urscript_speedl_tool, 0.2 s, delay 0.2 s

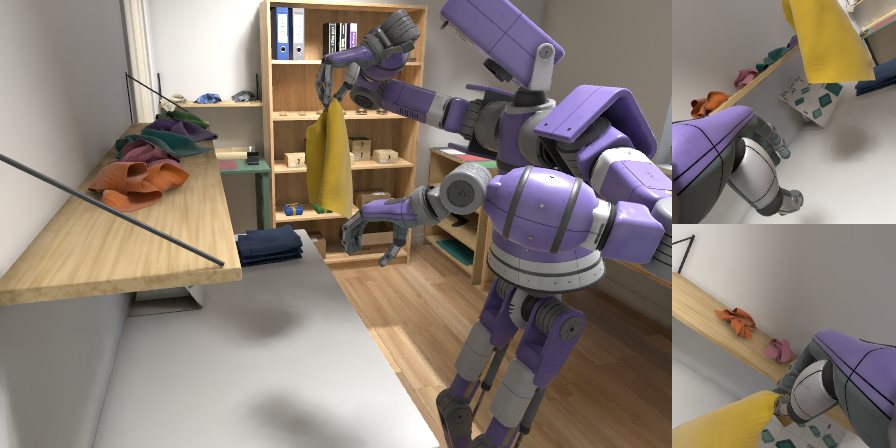R -15 98 1071, -33 94 -9, -90 -34 -25, 0, tips 14 36 125, 21 49 125, 3 45 125, -13 47 122. L 68 337 801, -29 94 17, 81 34 -47, 40, tips 15 -19 124, 21 -74 125, 4 -74 125, -13 -75 121. Base. Camera 1460, 1 33 94, 100 -2 0

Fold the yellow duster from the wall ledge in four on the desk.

speedl(in_tool([0.000, 0.000, 0.000, 0.00, 0.00, 0.00]), a=5) # right
rq_move(255) # right
set_thumb([0.000, 0.000, 0.000]) # right
set_index([0.000, 0.000, 0.000]) # right
set_middle([0.000, 0.000, 0.000]) # right
set_ring([0.000, 0.000, 0.000]) # right
speedl(in_tool([0.000, 0.000, 0.000, 0.00, 0.00, 0.00]), a=5) # left
rq_move(148) # left
set_thumb([0.000, 0.000, 0.000]) # left
set_index([0.000, 0.000, 0.000]) # left
set_middle([0.000, 0.000, 0.000]) # left
set_ring([0.000, 0.000, 0.000]) # left
set_base([0.000, 0.000, 0.00])
